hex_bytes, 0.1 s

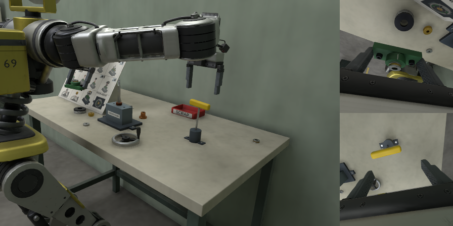R 122 173 872, 0 100 1, 75 0 -66, 104. L -408 253 1170, -23 87 -43, 88 -1 -48, 96. Base. Camera 388, 2 30 95, 100 -6 0

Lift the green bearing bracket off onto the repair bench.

8008008008008008000D68497118857E98007D438B800800800
